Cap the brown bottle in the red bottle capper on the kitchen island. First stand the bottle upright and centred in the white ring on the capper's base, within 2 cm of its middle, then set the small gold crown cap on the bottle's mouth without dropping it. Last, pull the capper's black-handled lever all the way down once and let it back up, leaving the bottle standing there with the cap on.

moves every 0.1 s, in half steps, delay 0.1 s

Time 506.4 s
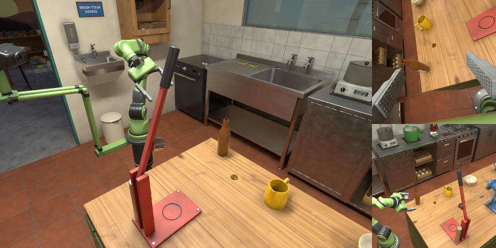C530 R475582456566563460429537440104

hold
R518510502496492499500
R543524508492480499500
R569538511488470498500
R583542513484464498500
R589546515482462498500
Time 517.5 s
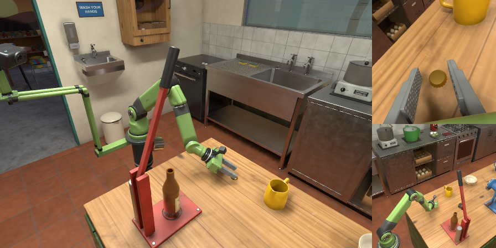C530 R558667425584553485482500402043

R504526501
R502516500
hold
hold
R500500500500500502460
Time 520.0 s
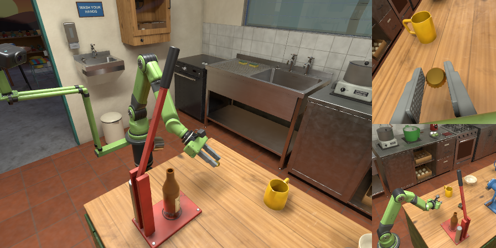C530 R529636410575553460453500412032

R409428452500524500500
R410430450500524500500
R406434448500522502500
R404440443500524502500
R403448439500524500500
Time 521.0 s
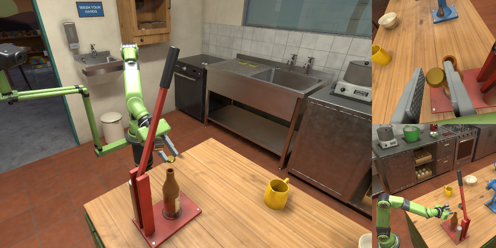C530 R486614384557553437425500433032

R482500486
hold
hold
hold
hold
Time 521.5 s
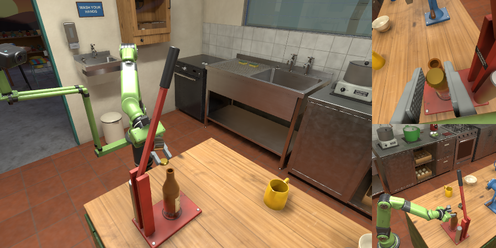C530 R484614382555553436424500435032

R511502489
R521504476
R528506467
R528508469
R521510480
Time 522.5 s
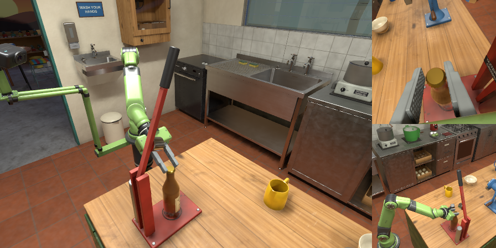C530 R490616376555553436424500435032

R500512500
R500512500
hold
hold
hold
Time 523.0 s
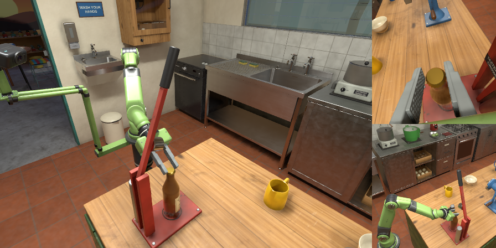C530 R490618375555553436424500435032

R500502500500500500518
hold
hold
hold
hold
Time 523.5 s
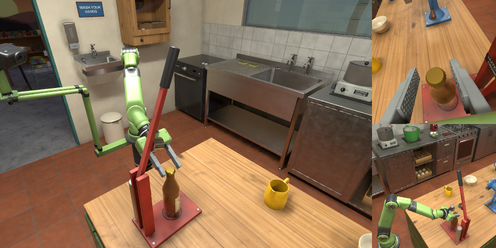C530 R490618375555553436424500435050

hold
hold
hold
R486482518498496502500
R469460538493494505500
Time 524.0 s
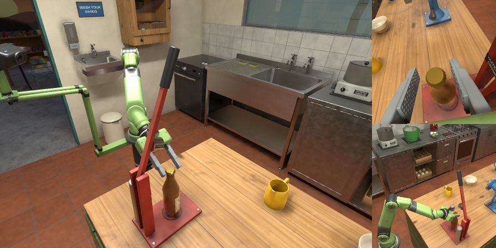C530 R489617376556553436424500434050

R457432551491490507500
R459414549489486507505
R467398538489484509500
R477388523489484509509
R489384509491486509500
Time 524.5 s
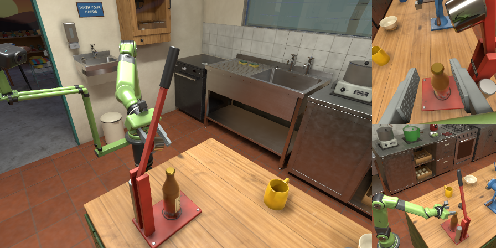C530 R481597386559551437432489427059

R494380499491486509503
R499382496491486507500
R499380494489486507505
R501380494489486507500
R503378494489486509504
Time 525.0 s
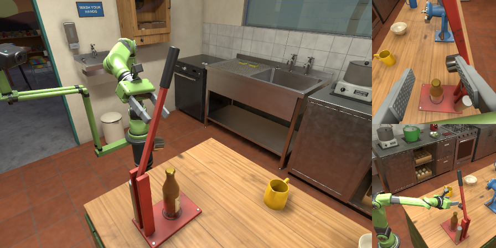C530 R480569386563550440442480421067

R507382489489484509500
R516390482487484506489
R532414470487484506500
R547440462489486507480
R556466457491488505500
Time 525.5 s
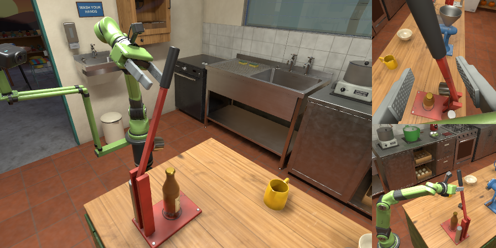C530 R485547381566550444453469417059

R556482459492490503500
R538494473
R518498486
hold
R500500500500500500468
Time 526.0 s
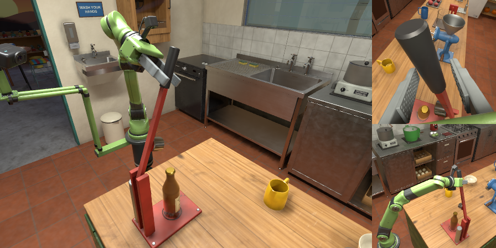C530 R492544375568549445457465416051

R500500500
hold
hold
hold
hold
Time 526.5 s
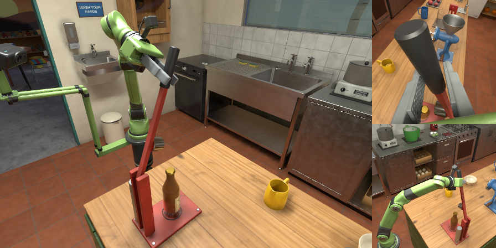C530 R492544375568549445457465416026

hold
hold
hold
hold
R527516524487492506500
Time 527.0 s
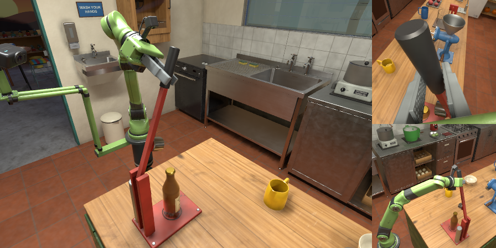C530 R492544375568549445457465416025

R556534547474482511500
R578554566466474516500
R577562564468472516500
R571568561471474519500
R567576557473472519500
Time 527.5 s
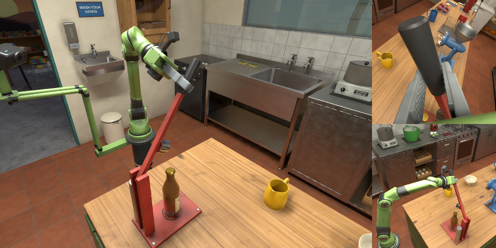C530 R507555388572545446477443421025

R562582554475472521500
R560590552479470522500
R554596547481470524500
R549602545483470524500
R542606538485470524500
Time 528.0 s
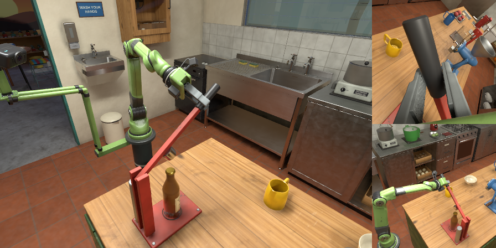C530 R520576399575548454504427431026

R536610533487472527500
R529612528489474527500
R521612523491476527500
R514602516493478525500
R509586511495482522500
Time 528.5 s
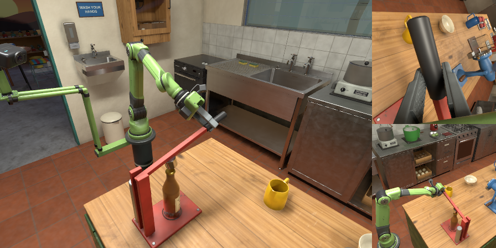C530 R527601406572559463532425443026

R503566504494490517500
R502552502492496513500
R500530500
hold
hold
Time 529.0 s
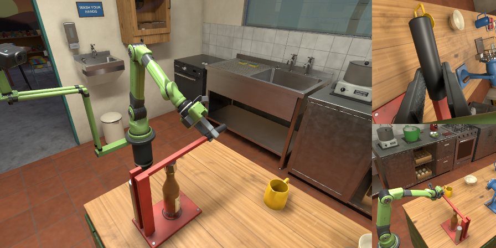C530 R527608406569561462538424447026

hold
R500518500499498504500
R500514502499498504500
hold
hold
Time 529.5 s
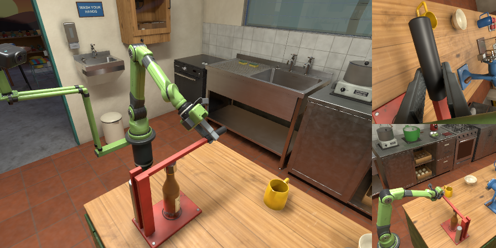C530 R527610406568563463540425448025

R498472498507502493500
R495430495512508481500
R489390489514516472500
R482382482512524471500
R475382475511526473500
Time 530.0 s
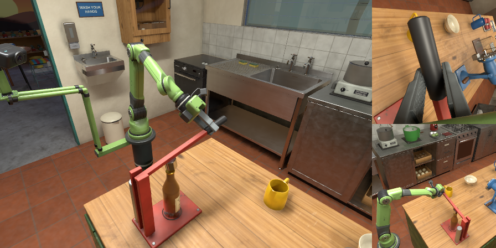C530 R526595405574556462527425440026

R468384470513528473500
R462388465515528474500
R455392460515530476500
R449398455519530476500
R444404451521530476500
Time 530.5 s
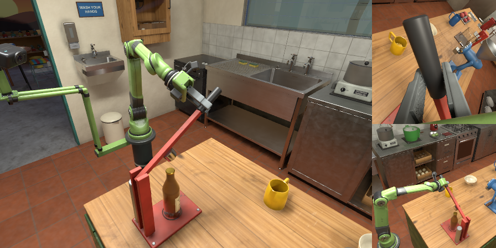C530 R518570397575547453498431428026

R438410448523530479500
R434418445525530481500
R431424441527530481500
R427430438529528481500
R423438436531528482505
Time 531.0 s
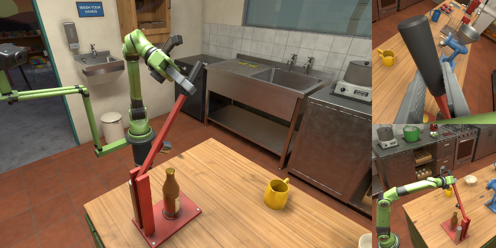C530 R503551384571546447472450418025

R425446436530528484500
R447466457522520489500
hold
R495496495502504498500
hold
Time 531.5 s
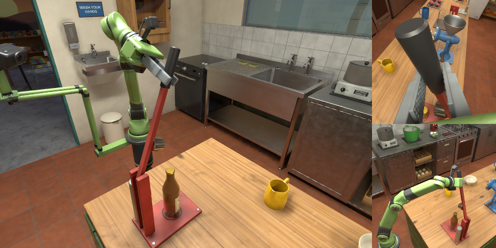C530 R493545375568549445458465416025

R500498500
hold
hold
hold
R500498500500502500524
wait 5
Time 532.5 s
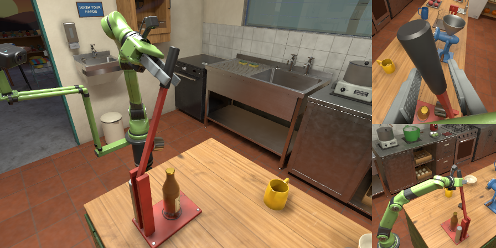C530 R493544375568548445458465417050

R496498503500500500524
R480486518
R459472537500500500537
R444460561
R440458575500500500520
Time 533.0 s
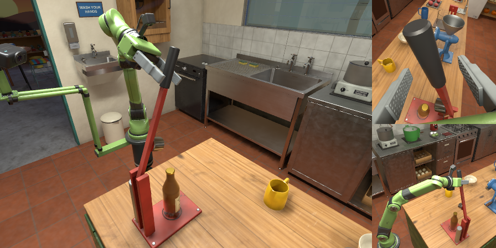C530 R488541380568548445458465417091

R446462576
R458472563
R475484539
R490494517
hold
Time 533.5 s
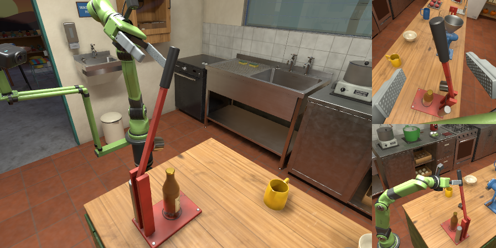C530 R478534394568548445457465417104

hold
hold
hold
hold
hold
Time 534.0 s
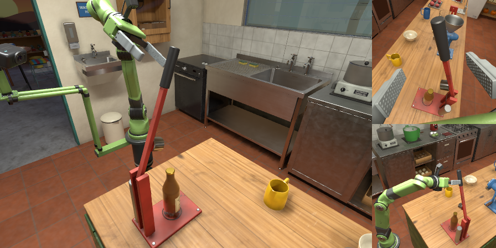C530 R478534394568548445458465417104

hold
hold
hold
hold
hold
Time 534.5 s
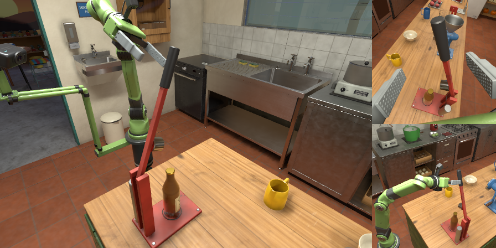C530 R478534394568548445458465417104

done
